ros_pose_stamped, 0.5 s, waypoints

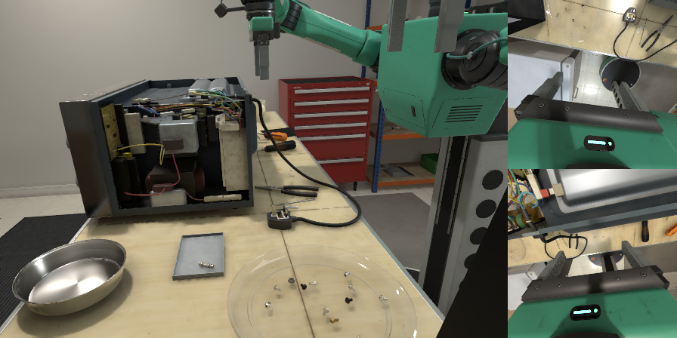R 559 98 280, 0 0 -100, 0 -100 0, 110. L 391 481 336, 0 0 -100, 0 -100 0, 110. Camera 645 926 336, -6 -94 -35, -100 8 -4
right_pose: {position: {x: 0.5595, y: 0.0979, z: 0.2798}, orientation: {x: 1.000, y: 0.000, z: 0.000, w: 0.000}}
right_gripper: {position: 0.1100}
left_pose: {position: {x: 0.3907, y: 0.4815, z: 0.3356}, orientation: {x: 1.000, y: 0.000, z: -0.001, w: 0.000}}
left_gripper: {position: 0.1100}

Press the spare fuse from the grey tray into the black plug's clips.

left_pose: {position: {x: 0.4004, y: 0.4810, z: 0.3266}, orientation: {x: 1.000, y: 0.020, z: 0.007, w: -0.002}}
left_gripper: {position: 0.0443}
